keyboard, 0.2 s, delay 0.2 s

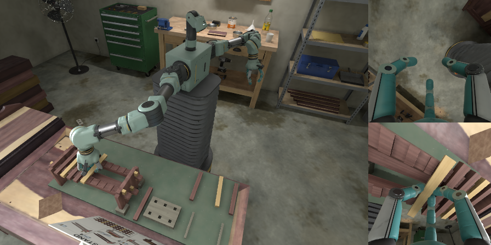R -413 811 566, -14 99 8, -92 -16 35, 17, tips 0 -21 147, 9 11 144, -10 10 144. L 486 696 1213, 19 97 -18, -63 -2 -77, 59, tips 0 37 146, 33 -19 147, -33 -19 147. Base. Camera 969, 2 67 74, 100 -3 0

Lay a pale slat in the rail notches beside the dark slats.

R> z6 thumb 0 -3 -1 index 2 2 0 middle -2 2 0
